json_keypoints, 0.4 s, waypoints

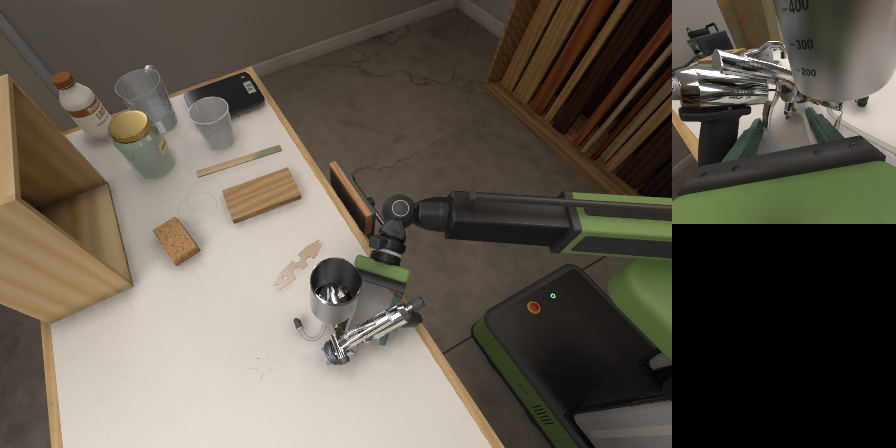R 291 769 922, -63 69 -36, 74 67 0, 73. Camera 127 884 1656, 48 -21 -85, -47 -88 -4
{"arm": {"points": [366.2, 685.8, 965.0, 256.7, 737.5, 921.5, 325.6, 800.0, 921.7]}}

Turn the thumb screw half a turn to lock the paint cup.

{"arm": {"points": [367.6, 686.1, 967.5, 255.9, 737.0, 926.5, 327.9, 802.2, 926.2]}}
